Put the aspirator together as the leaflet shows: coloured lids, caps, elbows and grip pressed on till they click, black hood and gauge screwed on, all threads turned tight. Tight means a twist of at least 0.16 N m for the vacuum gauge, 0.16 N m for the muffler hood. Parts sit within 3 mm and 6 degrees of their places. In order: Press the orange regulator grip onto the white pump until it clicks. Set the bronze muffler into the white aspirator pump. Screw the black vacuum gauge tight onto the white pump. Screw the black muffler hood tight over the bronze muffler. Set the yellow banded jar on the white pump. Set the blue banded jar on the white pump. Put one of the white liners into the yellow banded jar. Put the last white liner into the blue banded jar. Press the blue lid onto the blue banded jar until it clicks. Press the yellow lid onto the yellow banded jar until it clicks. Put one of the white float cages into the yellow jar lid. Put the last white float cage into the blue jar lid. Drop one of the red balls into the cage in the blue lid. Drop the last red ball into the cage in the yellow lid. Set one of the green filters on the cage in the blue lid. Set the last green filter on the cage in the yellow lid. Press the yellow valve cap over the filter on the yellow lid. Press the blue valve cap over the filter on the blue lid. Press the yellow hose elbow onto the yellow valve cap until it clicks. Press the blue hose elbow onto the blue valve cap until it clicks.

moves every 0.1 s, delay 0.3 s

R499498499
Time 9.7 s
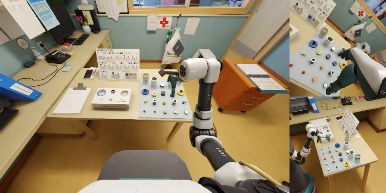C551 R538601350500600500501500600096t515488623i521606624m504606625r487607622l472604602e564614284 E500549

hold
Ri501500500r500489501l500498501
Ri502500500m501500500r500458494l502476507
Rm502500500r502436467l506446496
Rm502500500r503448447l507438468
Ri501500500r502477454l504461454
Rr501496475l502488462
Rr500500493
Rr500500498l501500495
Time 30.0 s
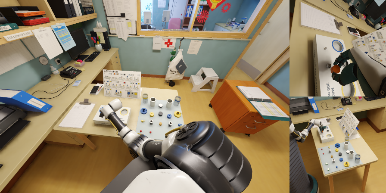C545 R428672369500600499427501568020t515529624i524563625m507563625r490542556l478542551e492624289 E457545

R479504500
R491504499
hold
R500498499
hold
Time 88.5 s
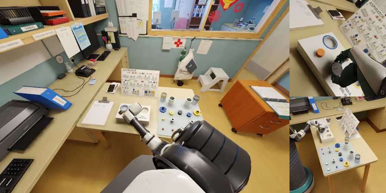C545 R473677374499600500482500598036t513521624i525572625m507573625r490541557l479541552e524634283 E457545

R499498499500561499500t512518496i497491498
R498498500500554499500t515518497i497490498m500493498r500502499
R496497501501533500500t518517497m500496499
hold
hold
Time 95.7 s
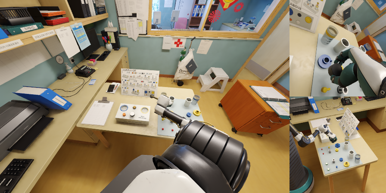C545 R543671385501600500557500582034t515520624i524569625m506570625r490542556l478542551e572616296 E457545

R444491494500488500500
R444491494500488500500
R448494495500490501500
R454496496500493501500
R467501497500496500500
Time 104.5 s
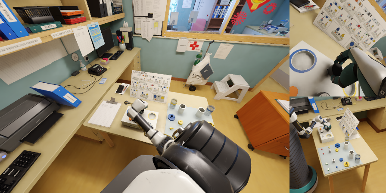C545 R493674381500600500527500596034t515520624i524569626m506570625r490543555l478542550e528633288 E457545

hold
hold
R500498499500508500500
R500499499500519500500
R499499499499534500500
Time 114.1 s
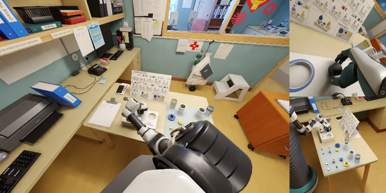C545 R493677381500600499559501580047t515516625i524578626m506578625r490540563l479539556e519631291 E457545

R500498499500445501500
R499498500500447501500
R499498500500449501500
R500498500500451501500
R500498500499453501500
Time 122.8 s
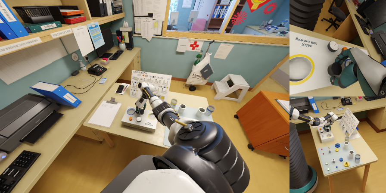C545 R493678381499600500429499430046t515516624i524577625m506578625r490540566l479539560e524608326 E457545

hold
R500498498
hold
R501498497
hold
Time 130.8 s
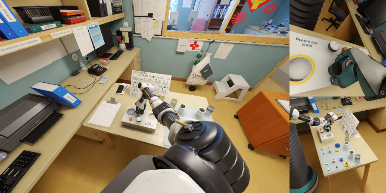C545 R493678381500600500428500430047t515516624i524577625m506578625r491540566l478540559e524608326 E457545

hold
R500498499500502500500t500505500i500495500m500495500
R500498498500503500500
R500498498500505500500t500505500i500495500m500495500
R500498498500506500500t500504500i500495500m501495500
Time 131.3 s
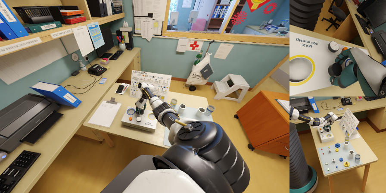C545 R493678380500600500428500430047t515516624i524577625m506578625r491540566l478540559e524608326 E457545

R500498498500512500500t500499500i500495500m501495500
R500498498500520500500t500500499i500499500m500499500
R501499499501534500500t501508498i499498499m500497498
R502499499501547500500t502518497i499495499m499495498r500500497l501500498
R501498498500552501500t502521496i498491498m499491497
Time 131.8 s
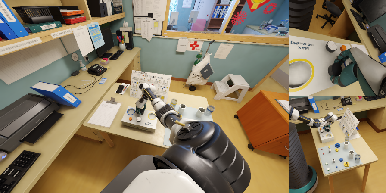C545 R493678380500600499419500441037t515519625i524571626m507571626r491540566l478540559e528610324 E457545

R500498498500551501500i499490498m499490497l501501497
R499498498500549501500i499488497m500488496r500500497
R498498498501548500500l500500498
R498498498501547500500r499500497l500500498
R499498498501548500500
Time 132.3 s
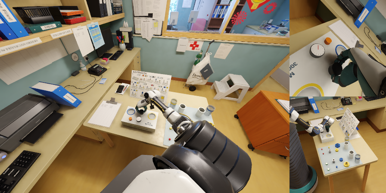C545 R493678380500600499401501516034t515523624i524572625m505572625r491540563l479540557e550619310 E457545

R499498499501549500500t504519495i498490498m500489497r500500497l500501498
R499498499501551500500
R499498499500553500500
R499498499500556499500r500501498l500501498
R499499499500558499500
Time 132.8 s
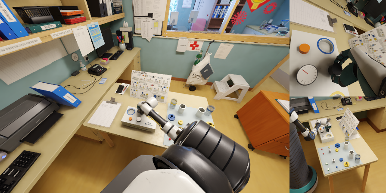C545 R493678380500600499446500584033t515523624i524571625m506571625r490540559l478541554e551627294 E457545

R499499499501558499500
R499499499500559499500r499501499l500500499
R499499499500559498500
R499499499499560498500
R500498499499560499500t501519495r500502500
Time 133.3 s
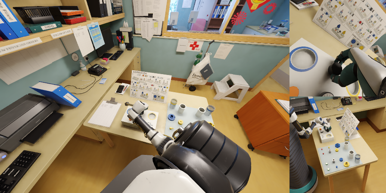C545 R493678381499600500539501592033t516523624i524572625m506571625r490541557l478542552e528633288 E457545

R500498499499560499500
R500498499500547499500
R500498499500525499500
hold
hold
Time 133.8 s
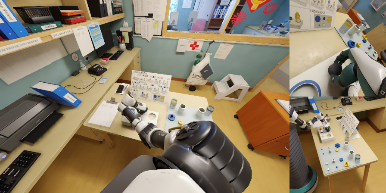C545 R493678381499600500599501516033t515522624i524571625m506571625r490543556l478542551e506623303 E457545

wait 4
R500499499
hold
hold
R500499499500499500500t502515497i499492499m500493498
Rt501505499i500497499m500497499
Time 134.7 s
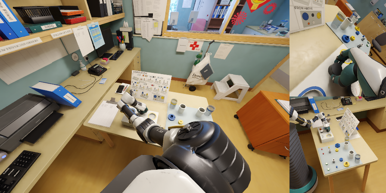C545 R493678381500600500600500503033t515522624i524571625m506571625r490543556l478542551e502619307 E457545

R500499499500497500500t500499500i500501500m500501500
R500499499500491500500t500497500i500503500m500503500
R500499499500474500500t500495500i500505500m500505500
R500499499500457500500t500495500i500506500m500506500r500498503l501498502
R500498498500447500500t500497500i500504500r500499503l500499503
R500497498501445500500m500502500r500498507l501498506
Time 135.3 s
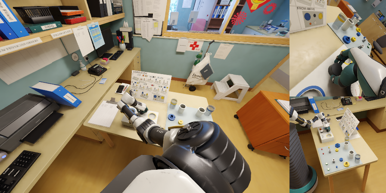C545 R493678381500600500600500509037t515520624i524572625m506572626r490543556l478542551e503620306 E457545

R501497498501445500500r500500504
R500498499501445500500r500500504l500500502
R500498499500445501500r500500502l500500502
R499498499500446501500r500500502
R499498499500445501500l501499503
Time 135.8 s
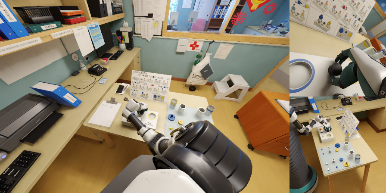C545 R493678381500600499559500580047t515516624i524578625m506578626r490541562l479539556e519631291 E457545

R499499500501445501500r500499501
R500498500500446501500r500499501
R500498500500449501500r500499501
R499498500500451501500
R499498500499453501500
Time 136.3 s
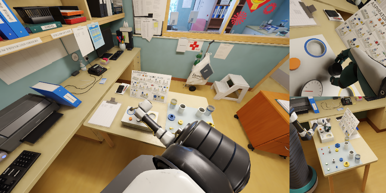C545 R493678381501600500469501595047t515516624i524578625m506578626r490541565l479539559e543631289 E457545

R499498500499454501500
R499497500499453501500
R499497500499452501500
R499497500499450501500
R500498500499450500500
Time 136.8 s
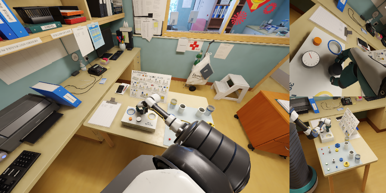C545 R493678381501600501411501546047t515516624i524578625m506578626r490540566l479539560e554622303 E457545

R499497499499453500500
R498497498499456500500
R498496498498464500500
R499496497498479500500
R500496497
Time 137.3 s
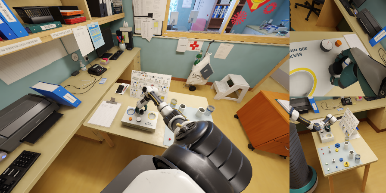C545 R493679381500600501410501457047t515516624i524578625m506578626r490540566l479539560e536614319 E457545

hold
hold
hold
hold
hold
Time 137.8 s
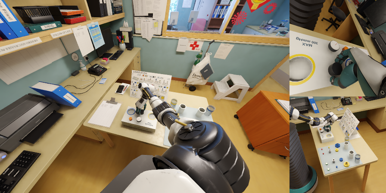C545 R493678380499600500429499430047t515516624i524578625m506578626r490540566l479539560e524608326 E457545

R499497498
hold
hold
hold
R500498498500502500500t500505500i500495500m500495500
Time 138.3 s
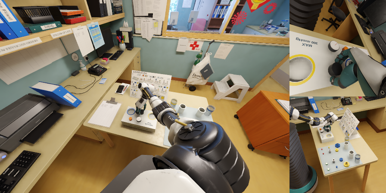C545 R493678380500600500428499430047t515516624i524578625m506578626r490540566l479539560e524608326 E457545

R500498498500503500500
R500498498501505500500i500495500m500495500
R500497498500506500500t500504500i500495500m500495500
R500497498500512500500t500499500i500495500m500495500
R500498498500520500500i499499500m500497500
R501499498501533500500t501508499i499497499m500497499l500500499
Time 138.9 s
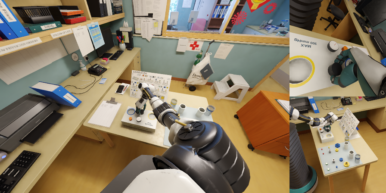C545 R493678380500600500426500433038t515520624i524573625m506573626r490540566l479539560e525609325 E457545

R501498499500545500500t502517497i499494499m500495498r500500497l500500497
R501498498500550500500t502521495i499490497m500491496l501500497
R500498498500551501500m500490496r500500497
R499498498501549501500t503519496i498488497m500488496r500500497l501501497
R499498498501548500500
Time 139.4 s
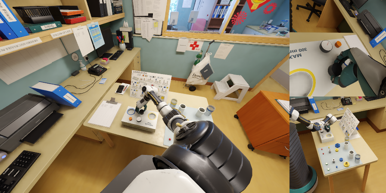C545 R493678380501600500404501471035t515521624i524571625m506571626r490540565l479539559e541616317 E457545

R499498498500547500500r500500497
R499498498500547500500r500500497l500500498
R499498498501548500500
R499498498501551500500r500501497l500500498
R499498498501553500500
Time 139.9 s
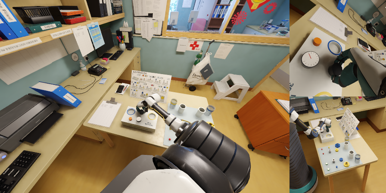C545 R493678380501600499411501545033t514522624i524570625m506570625r490540561l479540555e554623300 E457545

R499498498500554499500
R499498498500554499500t504519495r499501499l500501499
R499498499500554499500
R499498499500554499500
R499498499500555499500r500502499l500501499
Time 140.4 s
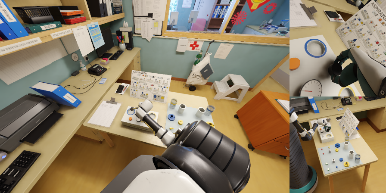C545 R493678380499600499486501599033t514522624i524571625m506571625r490541557l479540552e539632288 E457545

R499498499500554499500
R499498499500555498500
R499498498499549498500
R499498497499529499500t509520495m499488496
Rt512520496
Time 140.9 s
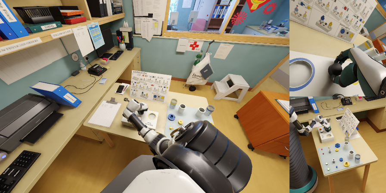C545 R493678381498600500571501571033t513522624i524570625m507570625r490543556l478541551e517630293 E457545

R500497497500503500500
Rt515520496
hold
Rt513518496m499490497
Rt506508499i499495499m500495499
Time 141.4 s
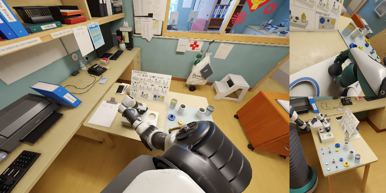C545 R493678380500600500594500533032t509522624i525569625m507570625r490543556l478541551e507625300 E457545

R499497499t500499500i500501500m500501500
Rt500497500i500502500m500502500
R499497499t500495500i500504500m500504500
R500493499t502487500i499512500m500512499r500499502l500499501
R500487499500500500500t504479500i499524499m500525498r500498506l501498505
R504476500500499500500t504483500i499519500m500519499r500499504l500499504
R510465502t503490500r500497504l501498504
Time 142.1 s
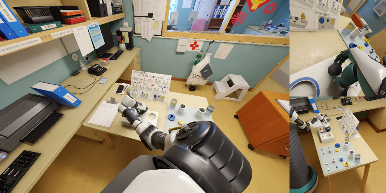C545 R493678380500600500595500532040t509519624i525574625m506574626r490543556l478541551e507625301 E457545

R523465507500496500500t502497500m500501500r500498504l500499504
R538471512500493500500i500499500
R549482515500491500500l500501503
R553489517500491500500r500500502l501500502
R553495517500491500500
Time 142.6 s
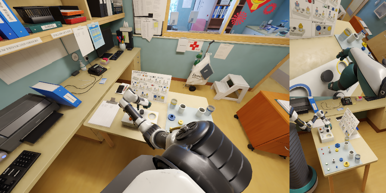C545 R499665383500600500593500536080t514500624i524595625m507595625r490539563l478539557e511625302 E457545

R553497518500491499500r500501501
R553497517500491499500r500501501
R553497517500491500500
R554497518501491500500
R554498518501490500500
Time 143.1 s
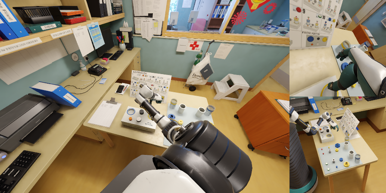C545 R526662391500600499587500550079t515500624i524593625m507594625r490540565l479539560e537624306 E457545

R553498518500490500500
R553499517500491500500
R550501517501492500500
R546503515501494500500
R535504511501496500500
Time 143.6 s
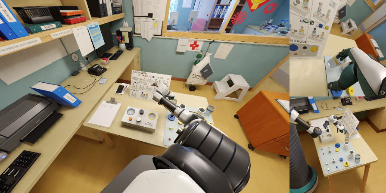C545 R553662401500600499577501564079t515500624i524593625m507594625r490540566l479539560e564613309 E457545

R521506506
R509505502
hold
hold
hold
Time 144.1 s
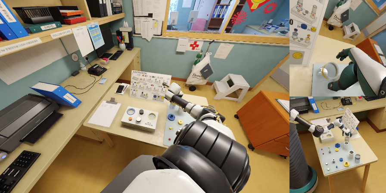C545 R571665406500600500572500570079t515500624i524593625m507594625r490540566l479539560e575602311 E457545

hold
R499499499
R499499500
hold
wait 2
R500503500t500506500i500495500m500494500
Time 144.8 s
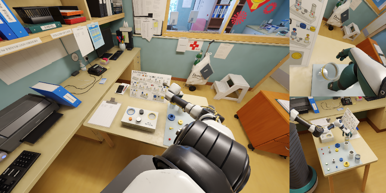C545 R571666407500600500572500570079t515500624i524593625m507594625r490540566l479539560e575603311 E457545

R500509500499499499500
R500513500i500495500
R499514500500499500500t500505500i500495500m500495500
R500514500t500505500i500495500m500495500
R499512499t500505500i500495500m500495500
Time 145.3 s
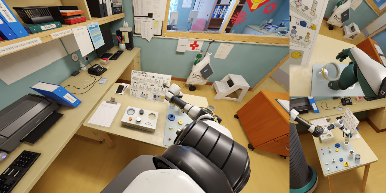C545 R571668407500600499571500570070t515504624i524589625m506589625r490540566l479539560e573604311 E457545

R499506499t500505500i500495500m500495500
Rt500505500i500495500m500495500
Ri500495500m500495500
Rt500499500i500495500m500501500
Rt501508500i499497500m500498500r500500499l500501499
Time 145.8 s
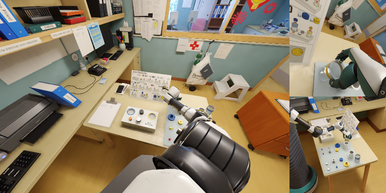C545 R571674407500600499571500571057t515510624i524582625m506582625r490540566l479539560e568609310 E457545

Rt501517498i499494499m500494499r500500497l500500498
Rt502525497i499491499m500490498l501500497
R500497499t501522497i499490499r500500497l501500497
R500493499t501523497i499488499m500488498r500500497
R499486498i499487498r500500497l500500497
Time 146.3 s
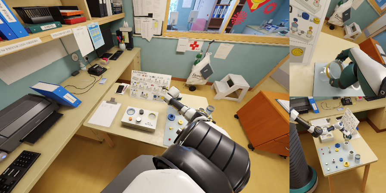C545 R571674407500600500571500571054t515511624i524580625m506581625r490540565l479539559e568609310 E457545

R494475496r500500497
R488466492r500500497l500500498
R476466484t502523496i498489498r500501497l500501498
R466471476
R458479471
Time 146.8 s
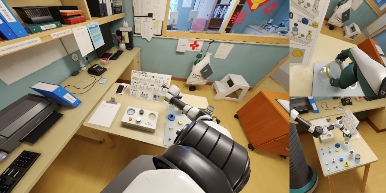C545 R570668406500600500571500571052t515512625i524579625m507580625r490540560l479539554e572606310 E457545

R455486470i499489499r499501499l500501499
R454490470
R454491470
R454491471r500501499l500501499
R455492470
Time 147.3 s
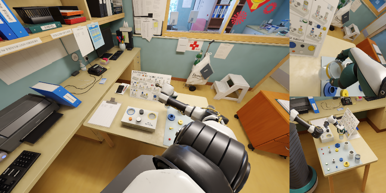C545 R552657395500600500571500571052t515512624i524579625m507580625r490541557l479540552e578602308 E457545

R455492470
R455493471
R458496473
R463499476
R474503483
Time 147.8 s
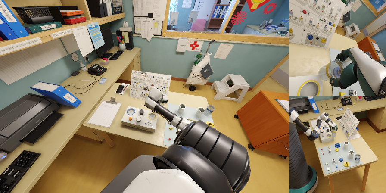C545 R530654380500600500571500570052t515512624i524579625m507580625r490542556l478542551e563619300 E457545

R485505490
R494504496
hold
hold
hold
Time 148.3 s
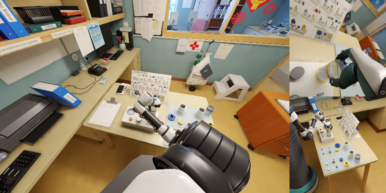C545 R517655372500600500571500571052t515512624i524579625m507580625r490542556l478542551e544630292 E457545

hold
R500501499
R500503499
R500507499
R500508499
R500508499
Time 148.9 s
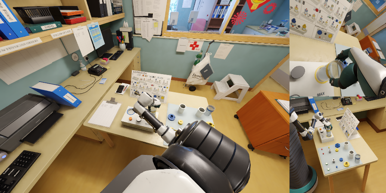C545 R517656372500600500571500571052t515512624i524579625m507580625r490542556l478542551e544630291 E457545

R499506500
R499506500
R499506499
R499508499
R499510499
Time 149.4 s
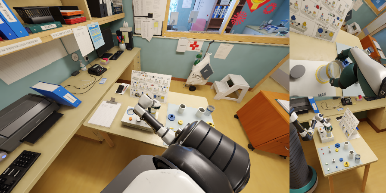C545 R517660372500600500571500571052t515512624i524579625m507580625r490542556l478542551e544631290 E457545

R499509499
R499506499
hold
hold
hold
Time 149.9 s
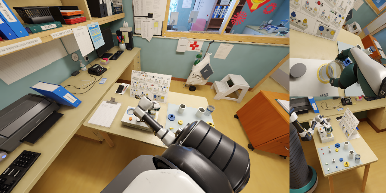C545 R517665372500600499571500571052t515512624i524579625m507580625r490542556l478542551e543631288 E457545

Rt500512499i499494500m500494499
Rt500499500i500499500m500499500
Rt500498500i500502500m500502500
R499498499t500496500i500504500m500504500
R499493499t500491500i500511500m500511500r500499502l500499501
R499486500t500487500i500514500m500513500r500497503l500500503
R499473501501499500500t500491500i500510500m500509500r500499506l500499503
R498465502500497500500t500497500r500499504l501497504
R497464508500491500500r500500503l501498505
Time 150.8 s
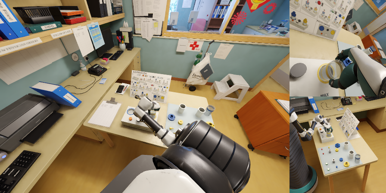C545 R517664372500600499571500570062t515507625i524584626m507585625r490542557l478542551e543631288 E457545

R496470514500486500500r500500502l500500503
R495476518500484500500r500500502l500501503
R494481519500485500500r500500502l500500502
R495492515500490500500r500500502
R496502508r500500502
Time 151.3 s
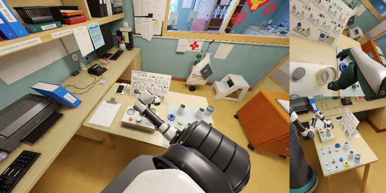C545 R516650375500600500563500578080t515499625i524594626m507594625r490540563l478539558e546628295 E457545

R498505503500499500500
hold
hold
hold
B499498498
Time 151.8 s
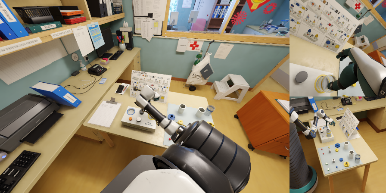C545 R514648381500600499551501586080t515499625i524594626m507594625r490540566l478539559e548626299 E457545

B497495492
B493489482
B489483472
B485478463
B482474456
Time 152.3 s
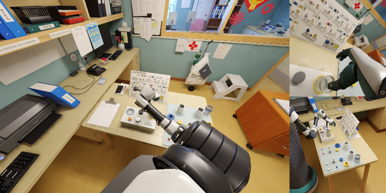C545 R515648382500600499551500586080t515499625i524594626m507594625r490540566l478539559e548626299 E457545

B479470449
B477467444
B475466442
B474464439
B475465440
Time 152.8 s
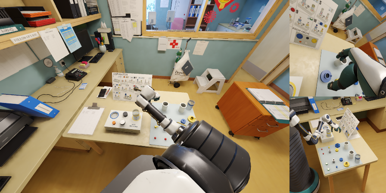C545 R515648381500600499551501586080t515499625i524594626m507594625r490540566l478539559e546626300 E457545

B476466441
B477467445
B479470450
B482474456
B485479463
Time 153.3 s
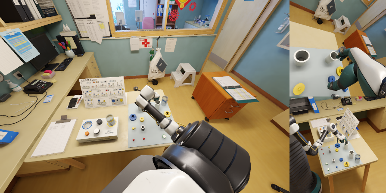C545 R514648381500600499551501586080t515499625i524594626m507594625r490540566l478539559e547626299 E457545

B489484473
B493489483
B497495492
hold
hold
